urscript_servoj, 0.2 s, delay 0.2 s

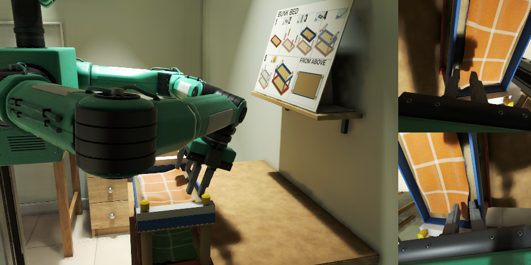R joints 91 62 -96 114 -75 98 -37, 449 -315 179, -35 0 -94, 94 -1 -35, 18. L joints 85 -1 -88 85 104 -93 -4, 450 -147 177, -34 1 -94, -94 1 34, 20. Torso joints 623. Base. Camera 292 -1020 518, 22 94 -26, 97 -23 0
servoj([1.5902, 1.0765, -1.6680, 1.9915, -1.3163, 1.7140, -0.6404]) # right
rq_move(213) # right
servoj([1.4839, -0.0212, -1.5421, 1.4752, 1.8219, -1.6211, -0.0773]) # left
rq_move(209) # left
set_torso([0.623])
set_base([0.000, 0.000, 0.0000])

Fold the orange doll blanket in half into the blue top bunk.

servoj([1.6286, 1.0685, -1.6413, 1.9813, -1.2958, 1.7488, -0.6332]) # right
rq_move(202) # right
servoj([1.5314, -0.0205, -1.5275, 1.4652, 1.8471, -1.6358, -0.0836]) # left
rq_move(202) # left
set_torso([0.622])
set_base([0.000, 0.000, -0.0004])
